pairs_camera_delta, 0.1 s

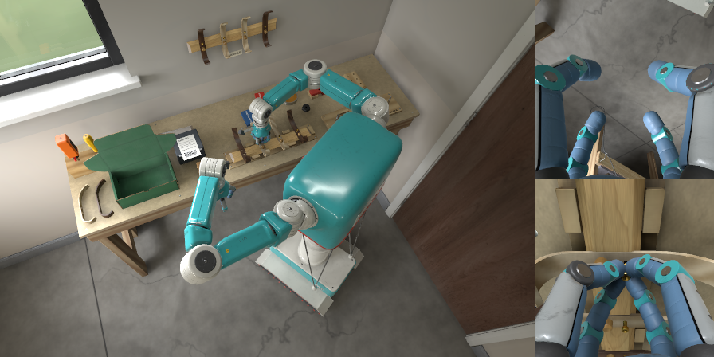R -30 -167 1588, -2 49 87, 37 -81 46, 5, tips 0 -9 123, 10 0 123, 0 10 123, -9 0 123. L -169 76 1278, -1 49 87, 90 -38 22, 56, tips 0 34 123, 35 0 123, 0 -35 123, -34 0 123. Base. Camera 1363, 1 -48 -88

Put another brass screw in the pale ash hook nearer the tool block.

R: position x=+0 y=+4 z=+7 grip=-5 thumb thumb_x=+0 thumb_y=+4 thumb_z=-3 index index_x=-5 index_y=-1 index_z=-2 middle middle_x=+0 middle_y=-6 middle_z=-3 ring ring_x=+5 ring_y=-1 ring_z=-3 | L: position x=+0 y=+0 z=+0 grip=-1 thumb thumb_x=+0 thumb_y=+0 thumb_z=+0 index index_x=+1 index_y=+0 index_z=+0 middle middle_x=+0 middle_y=+0 middle_z=+0 ring ring_x=+0 ring_y=+0 ring_z=+0 | base forward=+0 left=+0 turn_left=+0.0
